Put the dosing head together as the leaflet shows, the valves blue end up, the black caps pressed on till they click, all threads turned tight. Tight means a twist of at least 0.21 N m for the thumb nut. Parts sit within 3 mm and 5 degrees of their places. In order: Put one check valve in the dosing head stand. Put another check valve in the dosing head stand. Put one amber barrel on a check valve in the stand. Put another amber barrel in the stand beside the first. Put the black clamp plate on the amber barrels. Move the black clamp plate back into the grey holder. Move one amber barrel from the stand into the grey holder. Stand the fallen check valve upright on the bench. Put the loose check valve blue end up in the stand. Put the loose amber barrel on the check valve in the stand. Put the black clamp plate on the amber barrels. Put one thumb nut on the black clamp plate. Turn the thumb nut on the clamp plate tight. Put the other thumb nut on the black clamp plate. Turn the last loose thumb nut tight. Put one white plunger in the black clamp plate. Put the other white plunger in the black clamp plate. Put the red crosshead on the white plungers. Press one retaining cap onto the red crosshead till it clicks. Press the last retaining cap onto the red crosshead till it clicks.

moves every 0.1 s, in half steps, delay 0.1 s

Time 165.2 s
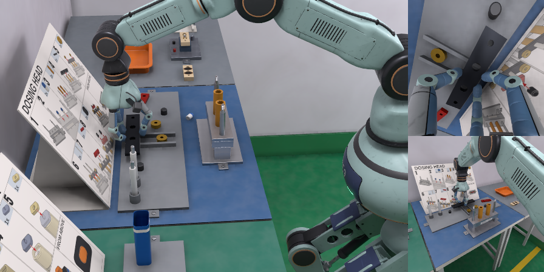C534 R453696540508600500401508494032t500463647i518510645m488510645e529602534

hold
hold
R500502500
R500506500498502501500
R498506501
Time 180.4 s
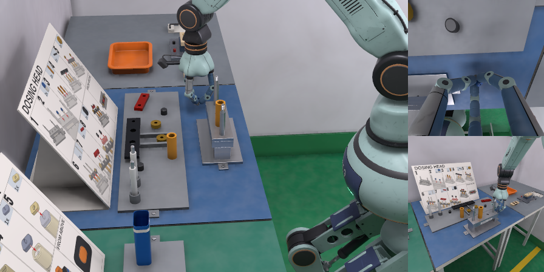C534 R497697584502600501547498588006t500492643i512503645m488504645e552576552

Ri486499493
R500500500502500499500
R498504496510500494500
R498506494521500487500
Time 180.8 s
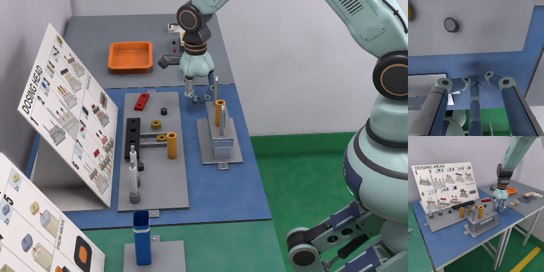C534 R497697584503600503547496588006t500492643i512504645m488504645e552576552

R495508493527500487500
R497508493527498487500
R497508493526498485500
R497508493524500486500
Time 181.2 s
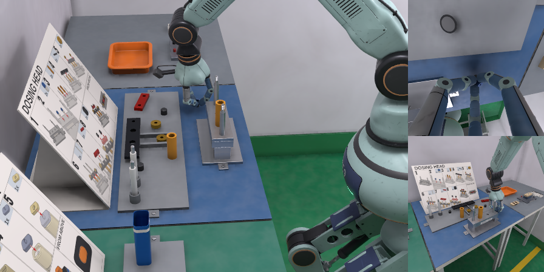C534 R497699583513597522545475586006t500492643i512504645m488504645e548578547

R496508495516500491500
R499508498507500497500
R502506499m515498493
R500506500
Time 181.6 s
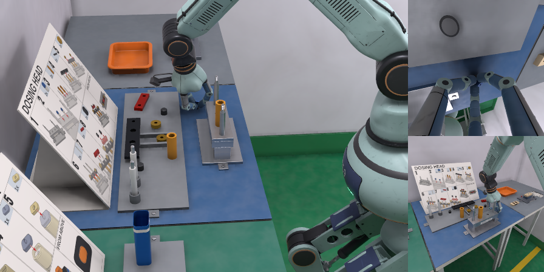C534 R496700583518593532543464583006t500492643i512504645m488504645e545581544

R499506498
Rm514498493
R499504498
R499504498
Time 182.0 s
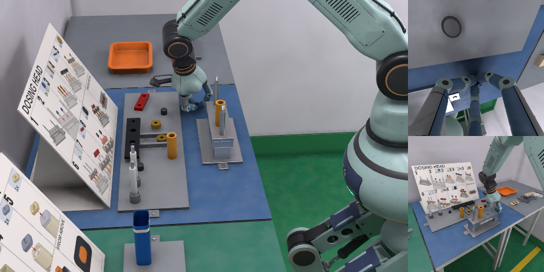C534 R496701582518593532543463583005t500492643i512504645m488504645e544581544

R499504498
hold
Rt500502499i489497495m512496494
hold
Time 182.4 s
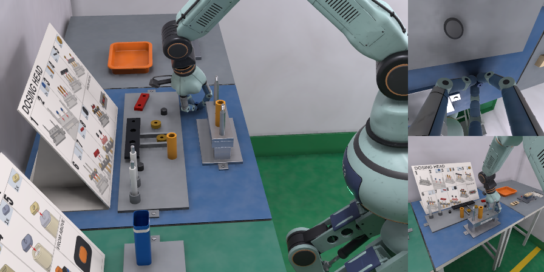C534 R496701582518593532543463583005t500493643i512503645m488504645e544582544

hold
R500500500i488497494
R500498500t500501499i491498496m509497496
Ri497500499m503499499
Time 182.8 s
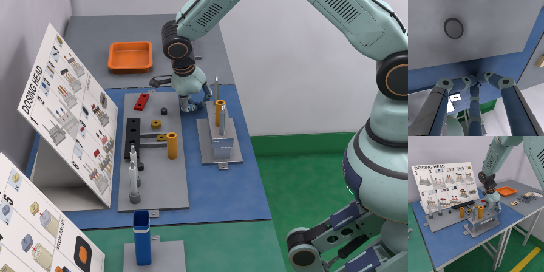C534 R496701582518593532543463583005t500493643i512502644m488503645e544582544

Rt500499500i501501500m499501500
Rt500496501i503502500m497502500
Ri503502500m497502500
Rt500497500m498502500
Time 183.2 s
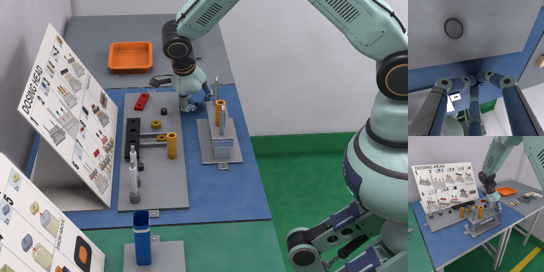C534 R496701582518593532543464583009t500491643i514504645m486504645e544581544

Rt500496501i501502501
Rt500494502i501503501m499503501
Rt500494503i501504501m499503501
Rt500495502m499503501
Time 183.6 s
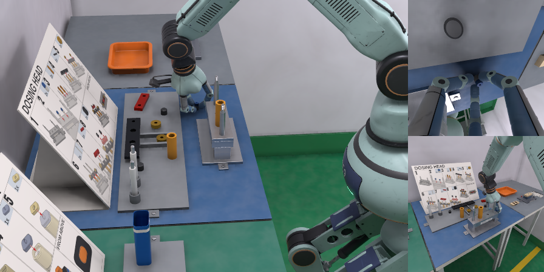C534 R496701582518593532543464583016t500485645i515506645m484507646e544581544

Ri501502501
hold
Rt500497501
R500500500t500496502i501501500m499501500
R500494500t500495502
R500486500t500495502
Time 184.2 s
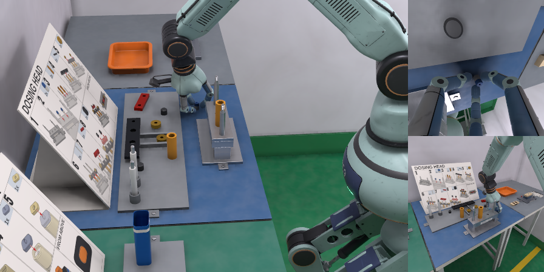C534 R496700582518593532543464583021t500482646i517509646m483509646e544581544

R500476500
R500470500t500501499
R500470500t500502499
R500472500
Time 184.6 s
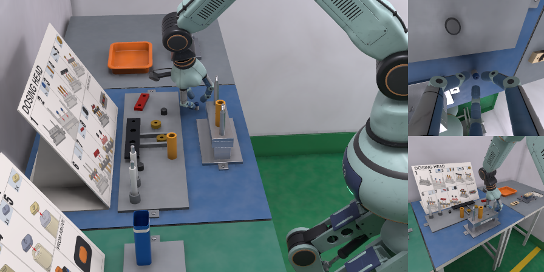C534 R496695582518593532543464583024t500479647i517510646m483510646e547579543

R500484500
hold
hold
R497486486492480497500t500494500i506504500m495504500
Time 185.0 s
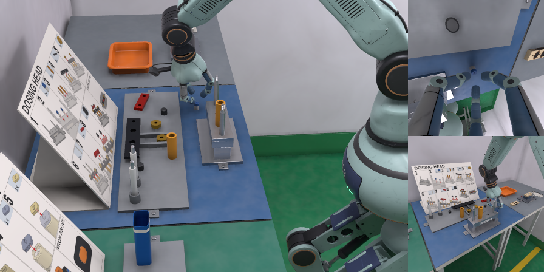C534 R496692582518593532543464583024t500480646i517510646m483510646e548577543

R492472471485460491500m494504500
R489468457483448490500t500495500
R488474449482442488500
R486478445482442488500
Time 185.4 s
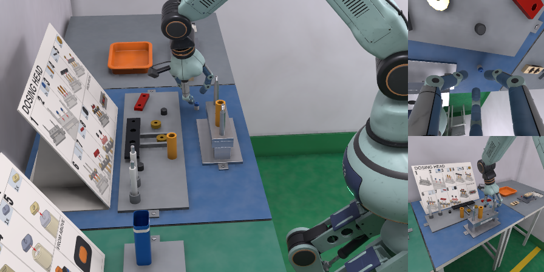C534 R494687575515595527513471595036t500474646i523513646m477513646e551574541

R486482443481442490500
R486482443482440492500
R487484442484440492500
R487488442484442492500
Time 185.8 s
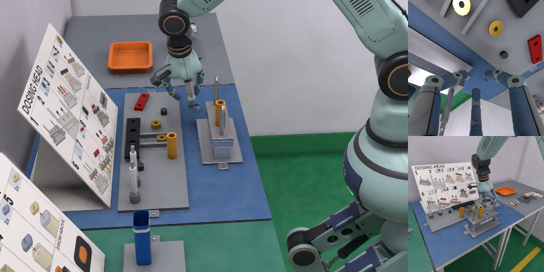C534 R491683562511597520468484593037t500474646i523513646m477514646e554571537

R486488443483440494500
R486488443483438496500
R486488443486440497500
R485490441487442499500
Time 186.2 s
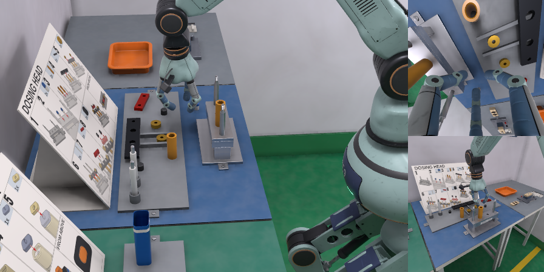C534 R488680549508599513428496570037t500474646i523513646m477514646e555570534

R486492443487442499500
R485494441487438499500
R486496443487438501500
R488502444488442503500
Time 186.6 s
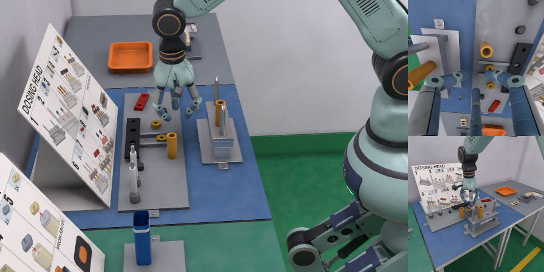C534 R484678536504600506405502530037t500474646i523513646m477514646e556569531

R490504448491446504500
R491510461493456503500
R494514474494468502500
R497512488496482502500
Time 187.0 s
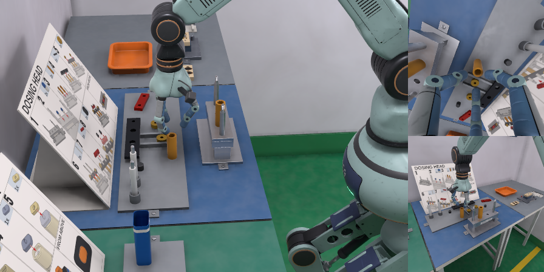C534 R482680526501600501400501494037t500474646i523513646m477514646e555570528

R499504498
hold
hold
R500514500
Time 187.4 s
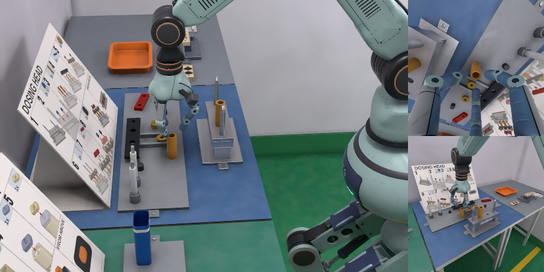C534 R482681525500600500401500489037t500474646i523513646m477514646e555570528

R500526500
R500528500501500497500
R500524500
R500522500
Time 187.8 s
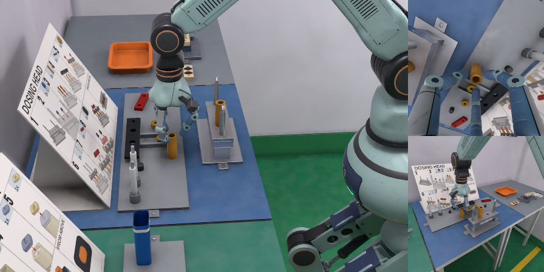C534 R482686525501600500401501489037t500474646i523513646m477514646e553572528

R500514500
R500508500
hold
hold
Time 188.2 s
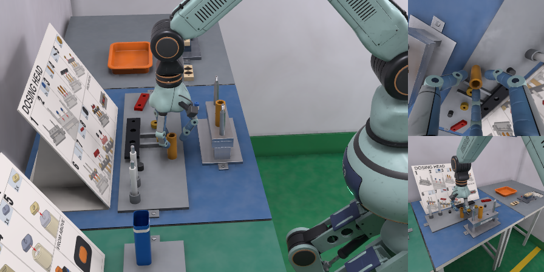C534 R482689525501600500401501489037t500474646i523513646m477514646e551573527

Rt500505500i496498500m504498500
hold
Rt500505500i496498500m504498500
Rt500505500i496497500m504497500
Rt500505500i496497500m504497500
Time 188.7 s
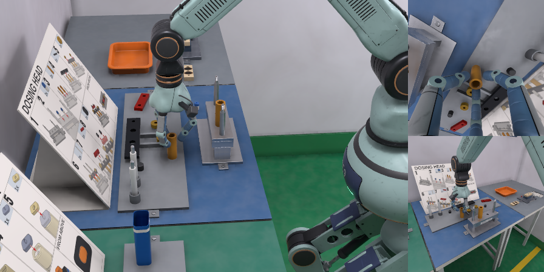C534 R482689525501600500401501489029t500479646i520512646m480512646e551573527

Rt500505500i496498500m504497500
Rt500505500i496498500m504498500
Rt500502498i497498498m503498498
Rt500506496i491495495m509495495
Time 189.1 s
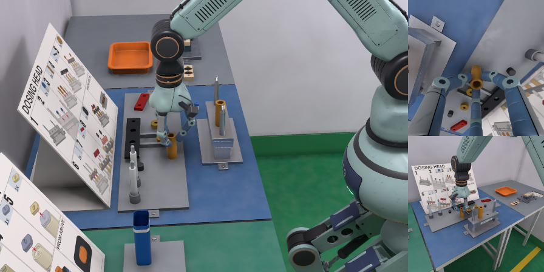C534 R482688525501600500401501489021t500483647i517510647m483510647e551573527

Rt500510494i487492492m513492492
Rm513492493
hold
Rt500509496m513493494
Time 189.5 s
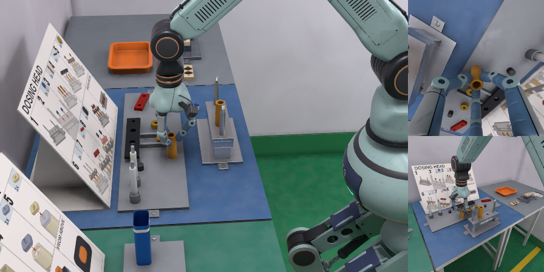C534 R482689525501600500401501489019t500484646i516509646m484509646e551573527

hold
hold
Rt500505498i494497497m507496497
Rt500501500i499500500m500500499
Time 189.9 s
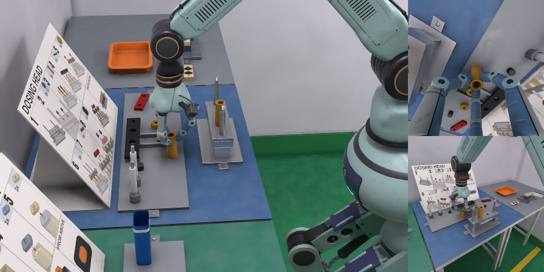C534 R482689525501600500401501489019t500484646i516509646m484509646e551573527

Rt500498500i502501500m498501500
Rt500496500i503502500m497502500
Rt500493500i505503500m495503500
Rt500494500
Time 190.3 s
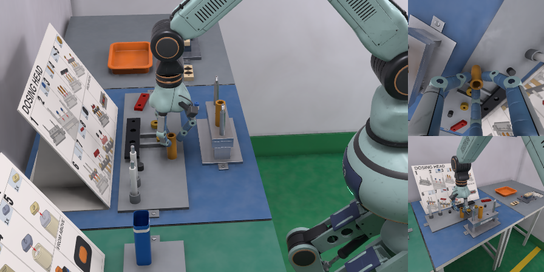C534 R482689525501600500401501489025t500480646i518510646m481510646e551573527

hold
Rt500498500
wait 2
R500478500
R502456504t500504500i496498500m504498500
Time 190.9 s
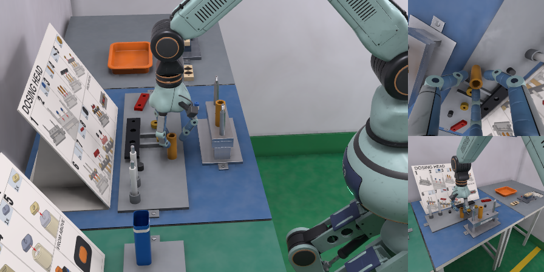C534 R482689525501600500401501489035t500475646i522512646m478513646e551573527

R508444525500498500500
R513444549500494500500t500499500i499500500m501500500
R519454572500492500500t500503499i495497498m505497498
R521466589500492500500t500499500i501500500m499500500
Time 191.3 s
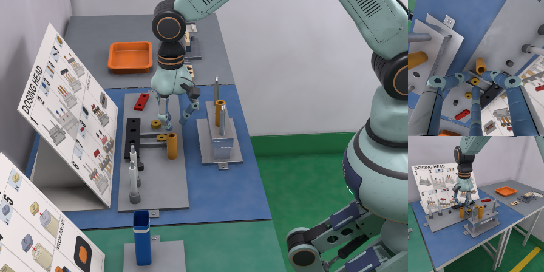C534 R483678530501600500401501487028t500478646i519511646m481511646e557569530

R524480596500492500500t500504499i495497498m505497498
R526490595502492499500t500507498i492495497m508495497
R524498596502492499500t500510496i488493494m512493494
R524508596500492500500t500508497i490495495m510495495
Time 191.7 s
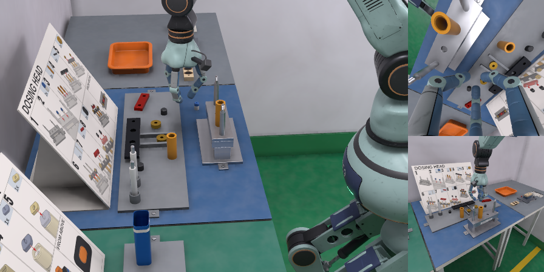C534 R489672551501600500402501481019t500481645i514508644m485508644e562565536

R524520596502492499500t500494503i508505504m493504504
R523530590503492501500
R520546582503492501500
R518558570502494499500
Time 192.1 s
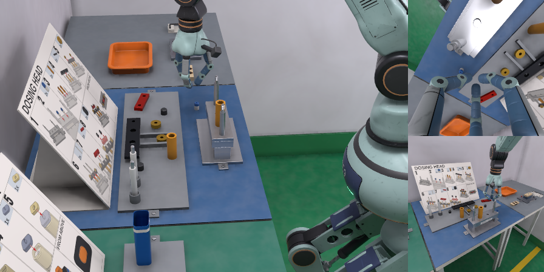C534 R494676571500600500403500475018t500481646i514508645m486508645e561566543

R511560549502494499500
R508556529501494502500m499501500
R503544514501496502500
R502532506502498499500
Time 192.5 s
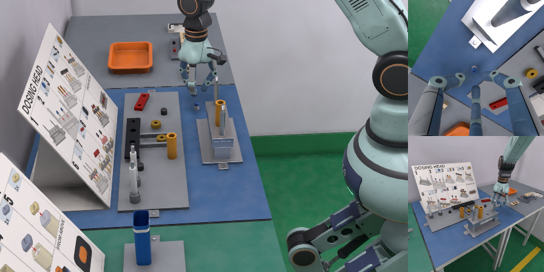C534 R497689583500600500405500470026t500479647i518511647m482510646e556572550

R500518500
hold
hold
hold
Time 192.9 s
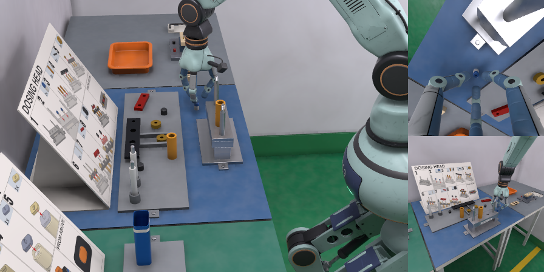C534 R497693584500600500405501469026t500479647i518511647m482511646e554574551

R500510500
R500520500
R500522500
R500520500
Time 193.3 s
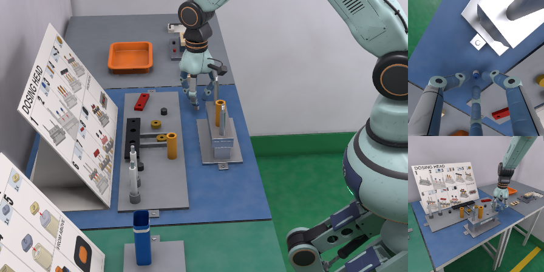C534 R497696584501600500405501469026t500479647i518511647m482511646e553575552

R500518500
R500512500
R500506500
hold
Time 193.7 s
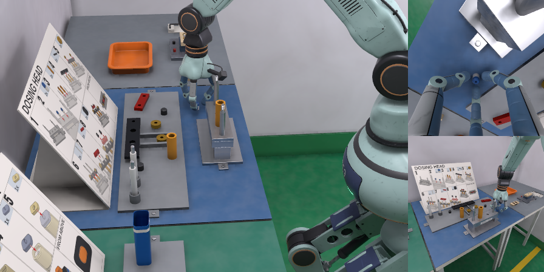C534 R497699584501600500405501469026t500479647i518511647m482511646e552576552

hold
Rt500505500i496498500m504498500
hold
Rt500505500i496497500m504498500
Rt500505500i496497500m504497500
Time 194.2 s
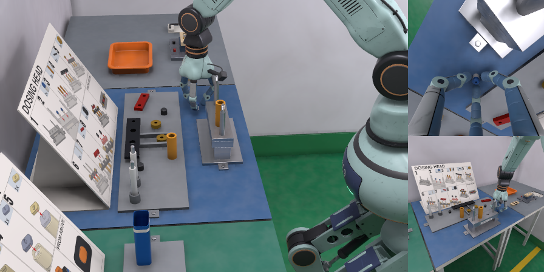C534 R497699584500600500405501469020t500482647i516509647m484509647e552576552

Rt500505500i496497500m504497500
Rt500505500i495498500m504497500
Rt500501500i497499500m502499500
Rt500504498i494497497m505497497
